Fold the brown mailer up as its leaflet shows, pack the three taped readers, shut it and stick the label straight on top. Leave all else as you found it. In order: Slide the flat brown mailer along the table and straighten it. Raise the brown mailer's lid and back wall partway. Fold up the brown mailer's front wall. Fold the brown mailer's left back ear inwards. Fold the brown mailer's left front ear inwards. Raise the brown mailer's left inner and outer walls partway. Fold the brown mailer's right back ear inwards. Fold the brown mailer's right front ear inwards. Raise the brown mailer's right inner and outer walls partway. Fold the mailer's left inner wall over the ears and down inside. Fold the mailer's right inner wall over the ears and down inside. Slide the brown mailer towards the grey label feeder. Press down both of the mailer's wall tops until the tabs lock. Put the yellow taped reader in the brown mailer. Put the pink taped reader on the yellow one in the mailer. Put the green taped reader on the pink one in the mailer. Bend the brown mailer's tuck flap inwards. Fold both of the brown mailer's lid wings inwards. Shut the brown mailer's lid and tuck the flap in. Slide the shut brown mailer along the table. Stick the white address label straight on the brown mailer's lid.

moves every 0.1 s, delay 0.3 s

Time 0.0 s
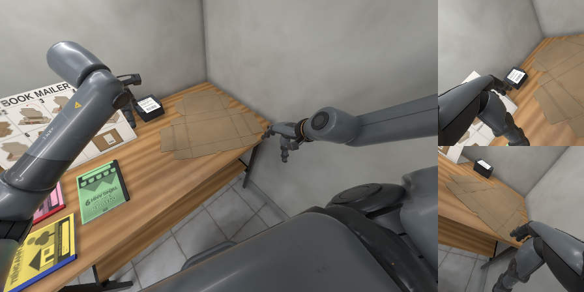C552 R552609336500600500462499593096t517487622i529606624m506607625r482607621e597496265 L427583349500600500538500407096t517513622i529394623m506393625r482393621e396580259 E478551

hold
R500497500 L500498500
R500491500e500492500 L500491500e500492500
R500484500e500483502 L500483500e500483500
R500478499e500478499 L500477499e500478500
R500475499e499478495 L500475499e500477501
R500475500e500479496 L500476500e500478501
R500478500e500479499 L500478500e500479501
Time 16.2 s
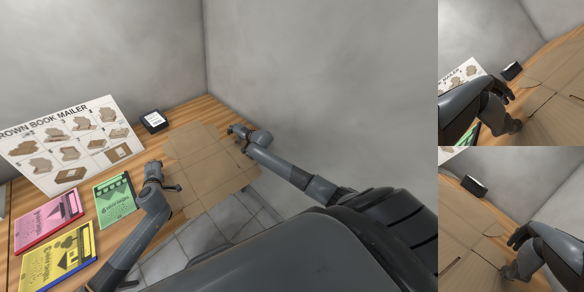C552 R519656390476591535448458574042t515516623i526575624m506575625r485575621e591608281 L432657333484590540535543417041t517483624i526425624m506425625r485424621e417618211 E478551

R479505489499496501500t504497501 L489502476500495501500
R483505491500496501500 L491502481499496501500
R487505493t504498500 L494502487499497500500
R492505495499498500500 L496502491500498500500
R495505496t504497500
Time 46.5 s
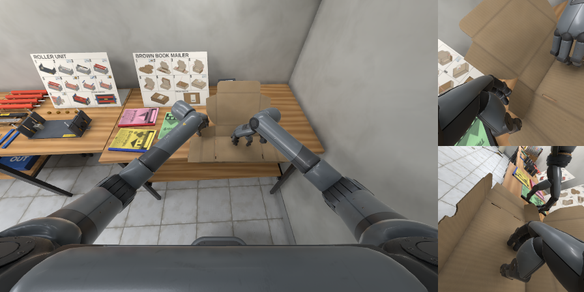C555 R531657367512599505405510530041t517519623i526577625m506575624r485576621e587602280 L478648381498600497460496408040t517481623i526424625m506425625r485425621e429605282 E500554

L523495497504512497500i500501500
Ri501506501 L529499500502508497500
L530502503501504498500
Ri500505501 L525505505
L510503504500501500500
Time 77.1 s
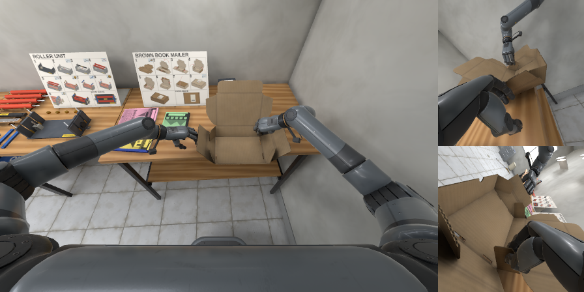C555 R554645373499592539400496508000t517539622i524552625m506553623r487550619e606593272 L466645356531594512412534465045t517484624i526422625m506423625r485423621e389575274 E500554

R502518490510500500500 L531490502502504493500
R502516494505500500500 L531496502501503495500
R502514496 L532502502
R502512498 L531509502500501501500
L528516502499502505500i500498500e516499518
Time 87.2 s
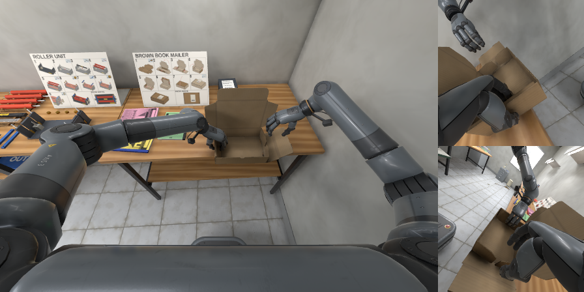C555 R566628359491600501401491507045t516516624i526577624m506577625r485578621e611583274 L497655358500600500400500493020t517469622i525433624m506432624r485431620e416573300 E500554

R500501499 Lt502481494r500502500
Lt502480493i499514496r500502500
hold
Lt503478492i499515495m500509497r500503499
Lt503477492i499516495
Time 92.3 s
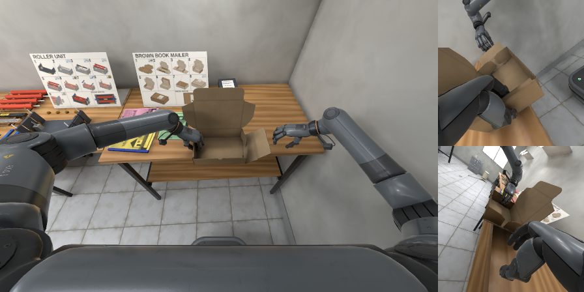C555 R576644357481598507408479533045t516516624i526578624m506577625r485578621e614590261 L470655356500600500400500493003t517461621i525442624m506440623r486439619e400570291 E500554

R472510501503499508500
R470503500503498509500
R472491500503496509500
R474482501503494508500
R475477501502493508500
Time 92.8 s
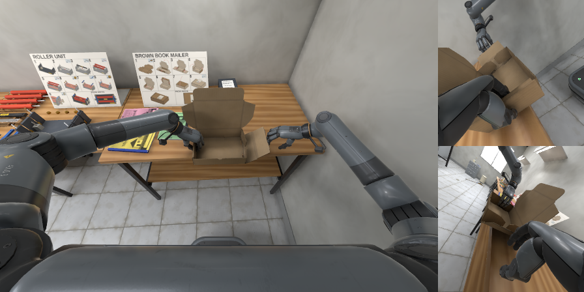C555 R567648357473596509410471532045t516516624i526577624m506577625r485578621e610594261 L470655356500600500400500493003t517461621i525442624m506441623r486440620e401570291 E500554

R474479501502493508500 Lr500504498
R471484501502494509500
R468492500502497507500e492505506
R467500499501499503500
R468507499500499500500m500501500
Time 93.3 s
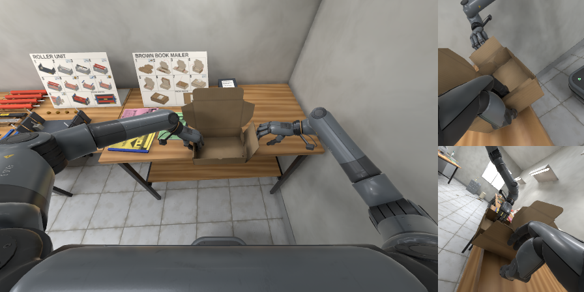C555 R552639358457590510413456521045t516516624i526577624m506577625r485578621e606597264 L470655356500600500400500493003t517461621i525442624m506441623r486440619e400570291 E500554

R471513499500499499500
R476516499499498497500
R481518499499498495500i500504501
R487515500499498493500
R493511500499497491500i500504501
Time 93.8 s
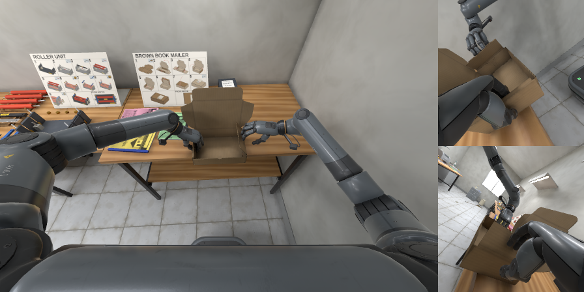C555 R535639358452587510414451517044t516516624i526574624m506578625r485578621e601601267 L469655356500600500400500493003t517462622i524442624m506441623r486441619e400570291 E500554

R496508501499496489500
R496509501498495487500i500499500
R497510502498495486500
R498510502498495486500m500500501
R498511502498494486500
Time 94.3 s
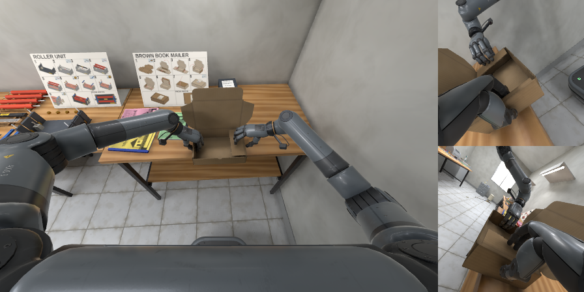C555 R529646358464593506408463513045t516516624i526579625m506577624r485578621e598600273 L469655356500600500400500493003t517462622i524442624m506441623r486441619e401570291 E500554

R499511502499494485500
R500510502499495486500
R500508501499496489500
R501506501500498493500
Rm500498500
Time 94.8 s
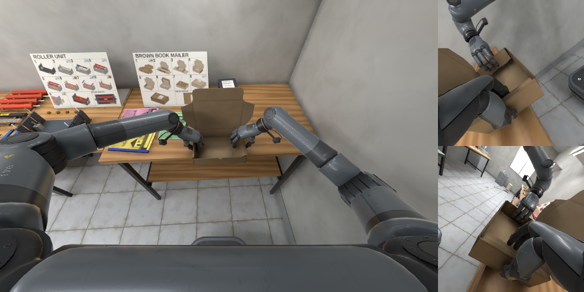C555 R528651359489599501401489503046t516516624i526578625m506579625r485578621e594596281 L470655356500600500400500493003t517462622i525442624m506441623r486441619e401570291 E500554

R500501500500500499500
R500500500m500498500
Rm500498500
Rt500506500i499494500m500499500r500495500
hold
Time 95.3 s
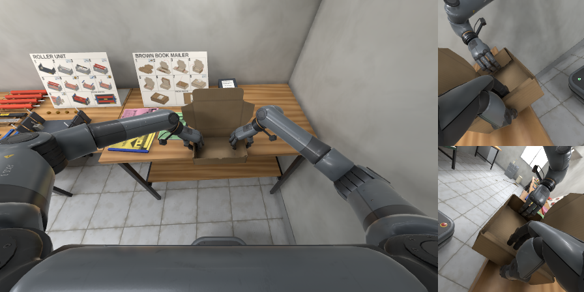C555 R528653359500600500400500500045t516516624i526578625m506578625r485578621e592594284 L470655356500600500400500493003t517461622i525442624m506441623r486441619e401570291 E500554

Ri500499500r500495500
Rt500505500r500499500 Lt504473487i499518491
Rt501507499i500494499m500497500r500499500
Ri499493499
Rt501506498i499492499m500496499
Rt501507498i499492499m500496499
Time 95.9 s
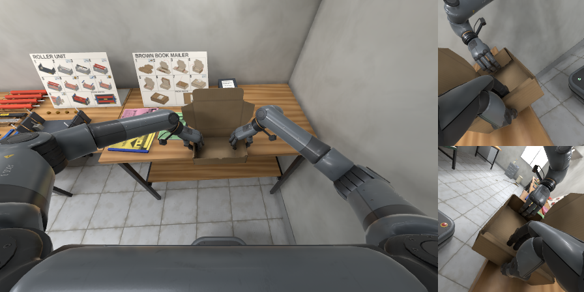C555 R528653359500600500400500500039t516521624i526576625m506578625r485574621e592594284 L470655356500600500400500493003t517461622i525442624m506441623r486441619e401570291 E500554

Rt501508498r500498500
R501500500t501509499
R502501500t501510498i500494498
R502501500t501511498i499493499m500497500r500498500
R502501500t501511497i499492498m500497499
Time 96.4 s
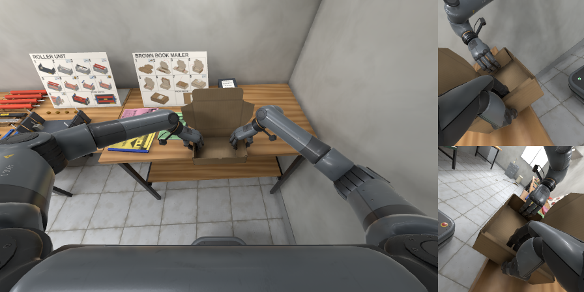C555 R528653359500600500400500500032t517524623i526571625m506573624r485573621e592594284 L470655356500600500400500493003t517461622i525442623m506441623r486441619e401570291 E500554

R502501500t501511497m500497499r500498499
R502501500t501512497i499491498m500497499r500498499
R501501500
R501501500t501511498i499492499m500498500r500499500
Rt501512497i499492498m500498500
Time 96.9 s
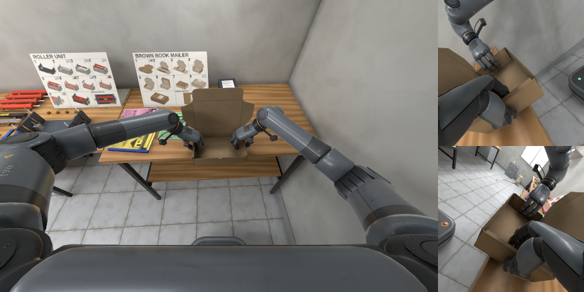C555 R530654359500600500400500500024t517529622i525568624m506571624r485570621e593594284 L470655356500600500400500493003t517461622i525442623m506441623r486441619e400570291 E500554

Rt501513497i499490498m500497500r500499500
Rt501514496i499489497m500496499r500499500 Lt504473488i499518492r500504498
Rt501515495i499488497m500496499
Rt502517495i499487497m500495499r500498500
Rt502518494i499487496
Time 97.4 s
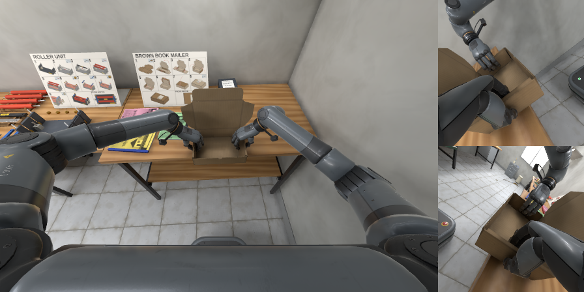C555 R530654359500600500400500500018t517532622i525566624m506568624r485569620e593594284 L470655356500600500400500493003t517461622i525442623m506441623r486441619e401570291 E500554

R501502500t502520494i499487496m500495499r500498500
Rt502521492i499486495m500495498r500498500
R502502500t502522492i499485495m500494498
hold
Rt503523492i499484495r500497499
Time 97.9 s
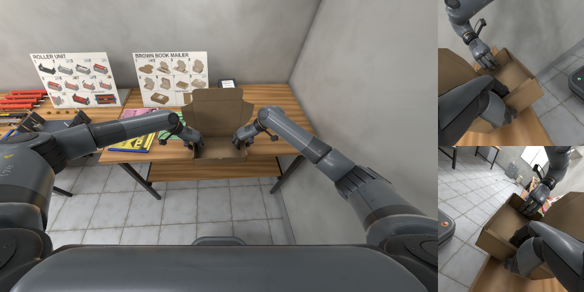C555 R530654359500600500400500500016t516533622i525564624m506566624r486567620e593594284 L470655356500600500400500493003t517462622i525442624m506441623r486441619e401570291 E500554

Rt503524491m500493498
Rt503525490i499483494r500497499
hold
Rt503525490i499484494m500494498
Rt504526489i499483494m500493498r500498500
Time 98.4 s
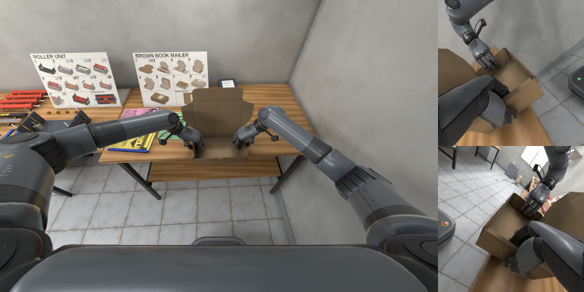C555 R531654359500600500400500500013t516534622i525563624m506564623r486565620e593594284 L470655356500600500400500493003t517462622i525442624m506441623r486441619e401570291 E500554

Rt504527488m500493497r500498500
R499501499t504526488i499483493m500493497
Rt504526488i499483493m500493497r500498500
Rt504527487r500498500
R500501500t505528486i499482492r500497500
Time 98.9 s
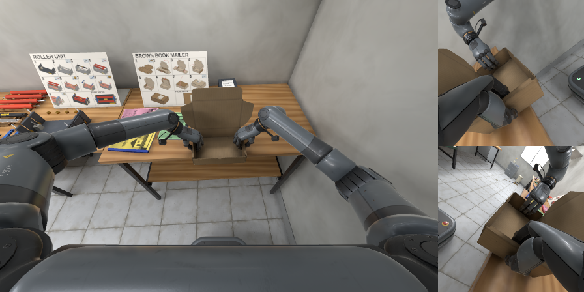C555 R531654359500600500400500500004t516539621i525558623m506560622r486563620e593594284 L469655356500600500400500493003t517462622i524442623m506442623r486441618e400570291 E500554

Rt505529486m500492497
Rt505529485i498481492r500496499
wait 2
R500499500 L502498500
R500497500 L502497501
R499497503 L501497505500501500500
R499498507500501500500 L501499510500502500500
R499500511500502500500 L501499516500502500500
R499500514500503500500 L501500520500502500500
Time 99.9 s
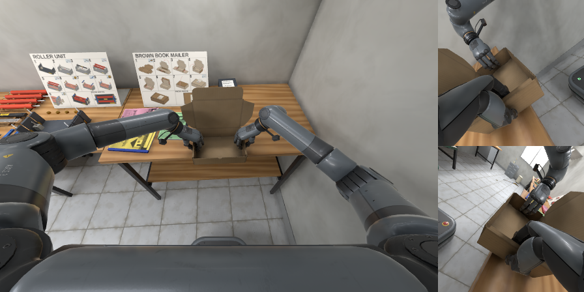C555 R532654359500600500400500500003t516539621i525558624m506560623r486561620e593594284 L470654356500600500400500493003t517462622i524442624m506442623r486441618e400570291 E500554

R499499513 L501500518500502500500
R499499509500502500500m500492496r500496498 L501500512500502499500
R499499505 L501499506
hold
hold
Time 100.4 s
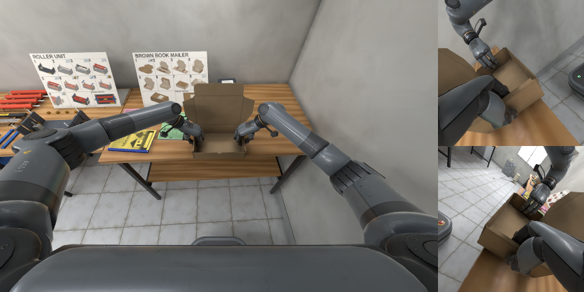C555 R532654365500600499400500503003t516539621i525558624m506560623r486561620e590593287 L470654364500600499400500497003t517462622i524442624m506442623r486441618e407572295 E500554

hold
Lt504472487r499502499 B501500500
B509500500
B523500500
L501501502500500500500 B537500500
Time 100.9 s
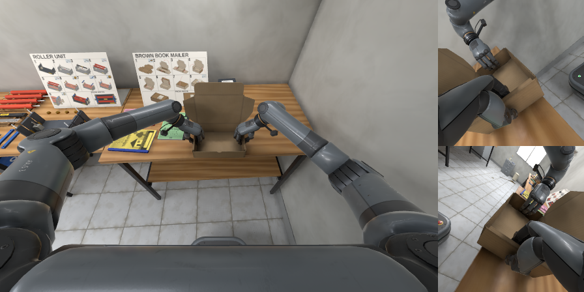C555 R532654366500600499400500504003t516539621i525558624m506560623r486561620e589593288 L470654366500600500400500498003t517462622i524442624m506442623r486441618e409573296 E500554

B546500500
B549500501
B546500501
B537500501
B522500500
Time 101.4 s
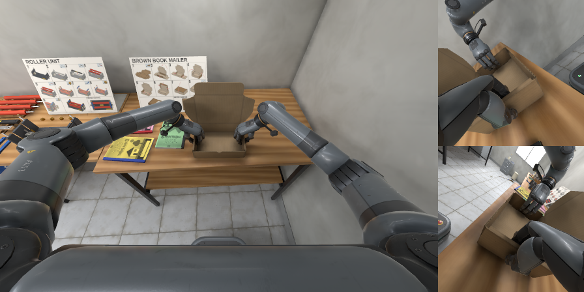C555 R532654366500600499400500504003t516539621i525558624m506560623r486561620e589593285 L470654366500600500400500498003t517462622i525442624m506442623r486441618e408573293 E500554

Rt506529486
hold
hold
hold
hold
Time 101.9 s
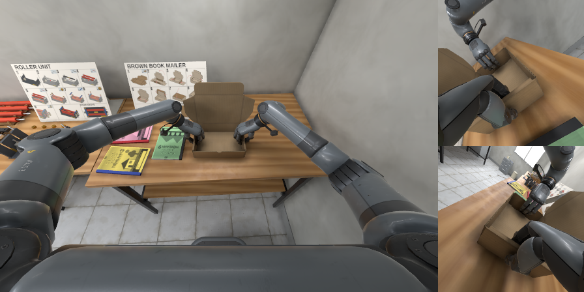C555 R532654366500600499400500504003t516539622i525558624m506560623r486561620e589592287 L470654365500600500400500498003t517462622i525442624m506442623r486441618e409573295 E500554

Rt504525488i499484493 Lt504476490i499515494m500508496r499502499
Rt502511497i500493498m500497499r500498499 Lt501490497i500506498m500504499r500501500
Rt500499500i500501500m500501500r500501500 Lt500501500i500499500m500499500r500499500
Rt500499500 Lt500501500
Rt500499500i500502500m500502500r500502500 Lt500501500i500498500m500498500r500498500
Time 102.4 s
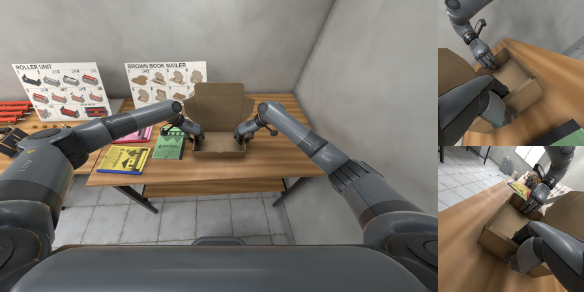C555 R532654366500600499400500504004t516539622i525558624m506560623r486561620e589593287 L470654365500600500400500498003t517462622i525442624m506441623r486441618e409573295 E500554

Rt500499500i500502500m500502500r500503500 Lt500501500i500498500m500498500r500497500
Rt500496500i500504500m500505500r500505500 Lt500504500i500496500m500496500r500495500
Rt501491500i501506500m500506501r499506501 Lt500509500i501493500m500494500r499492501
Rt501490500i501506500r500504501 Lt500509500r499494502
Rt501494500m500502501r500501501 Li500496501m500496501r500497502
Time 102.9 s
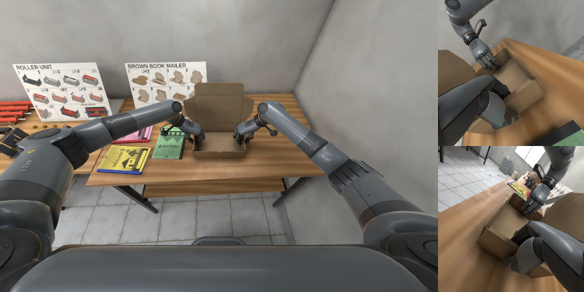C555 R531654366500600499400500504010t516535623i525561624m506562623r486564620e589593288 L470654366500600500400500498010t516466623i525439624m506439624r486438618e409573296 E500554

Rt500497501 Lt500502501
hold
hold
R500491499r500501500 L500492500
R500481499501499499500 L500481500
R500473500m500501501 L500471500500499500500
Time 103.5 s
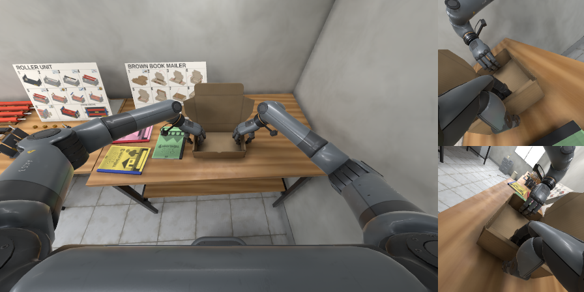C555 R531654366500600499400500504026t517525623i525567624m506568624r486568621e589593288 L470654366500600500400500498026t516475624i525432625m506433625r486432621e409573296 E500554

R501468500 L499468500
R507475501 L493476501
R514487503 L485489503499499500500
R511501503499499500500 L487502503
R505511502 L495511501
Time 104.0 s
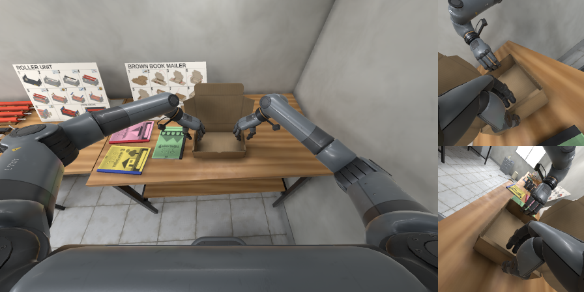C555 R531643366501600500400500503026t516525624i525567624m506568625r485569621e592590288 L470643366500600500400500497025t516474624i525432625m506432625r486432621e405568295 E500554

R501514500500500500500 L500514500e504503502
R500514499 L499515500i500499500
R501517500 L498519500i500498500m500497501
R501521500i500502501 L498523500i500497501
R502521500m500504503 L497523500m500495502
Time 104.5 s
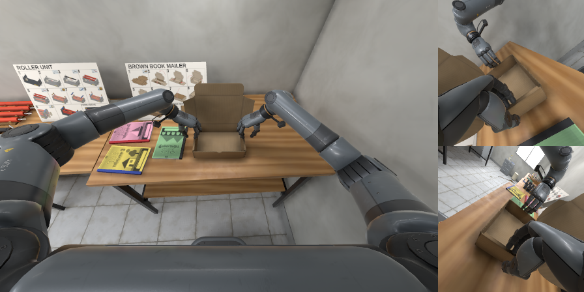C555 R535642368500600501400500503025t516525624i525567624m506567624r485569621e593589289 L466642367501600500400501496024t516474624i525434624m506434624r486432621e404567295 E500554

Li500495502m500494504
Ri500505502m500506505 Li500494502
Rm500507505 Lm500493504
Ri500506502m500508506 Li501493503m500492505
R504514501497503498500i500501500m500510506 L497517501498497503500i501492503
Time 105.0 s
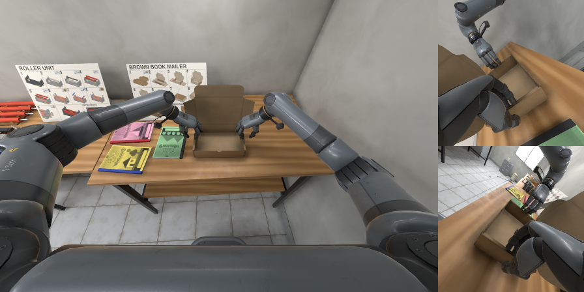C555 R535643369498600502400498503023t516525624i525565624m506564622r485569621e592590290 L466643369503600501400503496022t516474624i525435623m506435622r486432621e405569297 E500554

R505508501497508498500i500499499m500511507 L497511501498494503500m500491505
R503500501497512498500i500498499m500511507 L497504501498491503500i501492502m500491505
R501492501498516499500m500511506 L497497502498489502500
R497486501499518500500i500499500 L496490504498487501500i500502499
R493482499499518500500m500500499 L495484504499486501500i500505499
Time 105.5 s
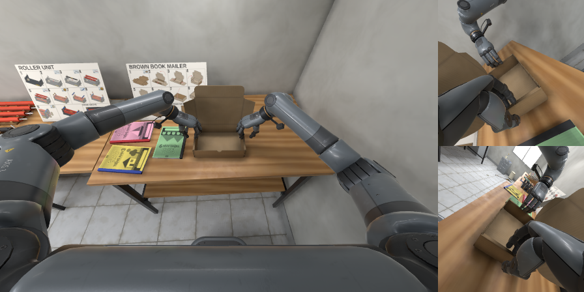C555 R535642368499600502400499508026t516525624i526570625m506566623r485569621e594590288 L466642368502600501400502492025t516474624i525432625m506433624r486432621e403568296 E500554

R491484496500517500500m500494496 L492482504500485500500m500504498
R488487495500517501500m500493496 L490485505500485500500i500502499m500506497e490484494
R484492495500518501500 L487490508499486500500i500501499
R481496495500518500500 L485494511499486500500
R479498494500517500500 L482498512499485500500m500501499
